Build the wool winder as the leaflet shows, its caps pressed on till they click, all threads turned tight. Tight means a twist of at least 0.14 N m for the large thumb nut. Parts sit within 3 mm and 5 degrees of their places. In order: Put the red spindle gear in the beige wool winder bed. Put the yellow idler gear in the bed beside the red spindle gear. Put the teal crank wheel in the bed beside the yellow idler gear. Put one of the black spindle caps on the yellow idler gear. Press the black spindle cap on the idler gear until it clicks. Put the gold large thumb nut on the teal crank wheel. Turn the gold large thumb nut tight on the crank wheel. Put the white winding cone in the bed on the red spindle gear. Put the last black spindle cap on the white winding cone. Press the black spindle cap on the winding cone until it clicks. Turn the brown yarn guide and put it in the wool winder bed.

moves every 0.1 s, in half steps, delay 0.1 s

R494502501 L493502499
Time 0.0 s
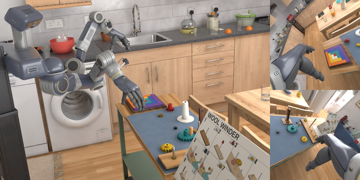C521 R486645587504600500579497439096t515488623i521606624m504606625r487607622l472604602e431636655 L468613712501600498413500451096t515512623i521394624m504394625r487393622l472396602e404620667

B503498495
B509492483
B518484466
R506504492 B526477451
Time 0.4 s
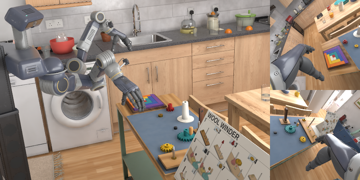C521 R486645583505600500577496436096t515488623i521606624m504606625r487607622l472604602e433636653 L473612708501600498411500454096t515512623i521394624m504394625r487393622l472396602e407620665

B532472441
B534470435
B534469434
B532472439
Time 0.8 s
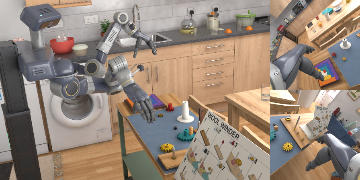C521 R498646551504600499562497421096t515488623i521606624m504606625r487607622l472604602e460636630 L512613676500600498403499474096t515512623i521394624m504394625r487393622l472396602e438620648

B527476449
B520482461
B511490477
hold
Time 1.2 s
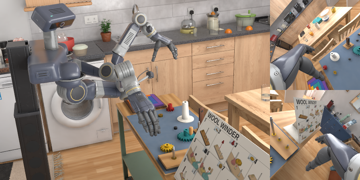C521 R501646532504600499552497415096t515488623i521606624m504606625r487607622l472604602e472636617 L529613654500600498401499486096t515512623i521394624m504394625r487393622l472396602e451620637

hold
hold
hold
hold
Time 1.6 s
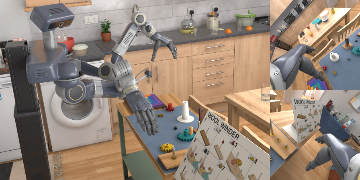C521 R499645533504600499552497414096t515488623i521606624m504606625r487607622l472604602e472636615 L527612655500600498401500486096t515512623i521394624m504394625r487393622l472396602e452620636

hold
hold
hold
hold
